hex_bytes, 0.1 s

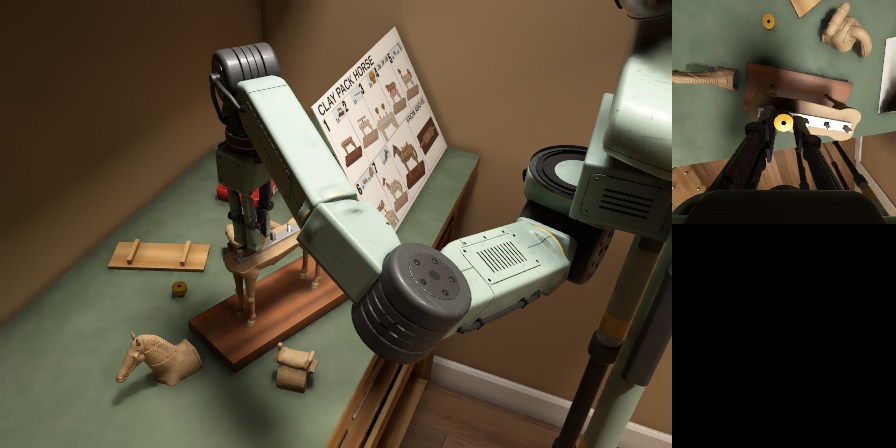R -103 601 777, 0 100 0, 59 0 81, 23. Base. Camera 792, 1 60 80, 100 -2 0

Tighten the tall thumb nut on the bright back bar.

8008008008067FF7F8B15800800800
